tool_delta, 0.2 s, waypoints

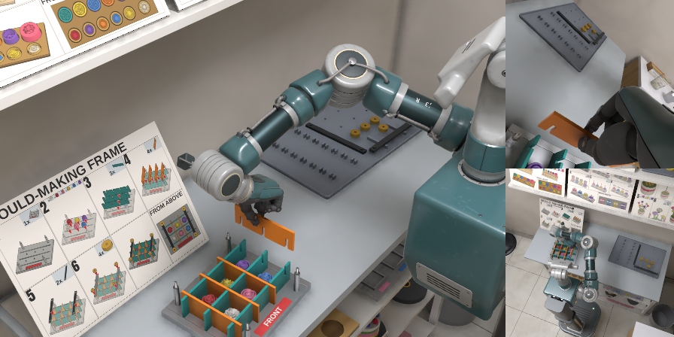R 5 877 975, 9 100 3, 63 -8 77, 0, tips 15 40 125, 16 56 125, 7 45 64, -10 42 58, -22 41 53. Base. Camera 1034, 0 61 79, 100 1 0

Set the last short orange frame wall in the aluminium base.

R499483522501500500500t501508498i501492498m500500500r500500500l501499501 B500500500
